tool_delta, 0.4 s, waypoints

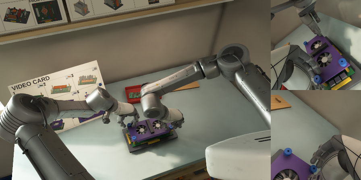R 141 829 564, 0 100 -1, 95 0 31, 24, tips 15 30 134, 26 71 135, 7 70 135, -11 44 69. L -58 829 578, -1 100 -1, -95 -1 -31, 24, tips 15 -30 134, 26 -70 135, 7 -71 135, -11 -44 69. Base. Camera 1734, -2 72 70, 100 3 0

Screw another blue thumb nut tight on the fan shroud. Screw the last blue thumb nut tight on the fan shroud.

R500502499500500390501t500500500i499500500m500501500r500500503 L500495499502500390499t500500499i500500500m500500500r500500501 B500500500
